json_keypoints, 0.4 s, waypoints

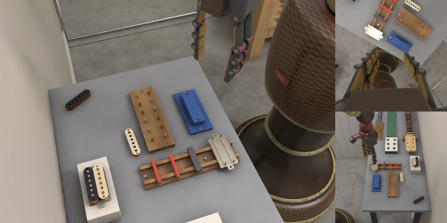R 492 89 207, 0 -1 -100, 47 -88 0, 63. Camera 751 464 644, -24 -55 -80, -92 40 0
{"arm": {"points": [492.3, 89.4, 327.0, 472.5, 125.3, 206.9, 511.3, 52.3, 207.1]}}

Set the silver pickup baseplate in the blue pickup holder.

{"arm": {"points": [496.9, 139.0, 273.3, 469.5, 158.5, 153.3, 523.9, 119.3, 153.3]}}
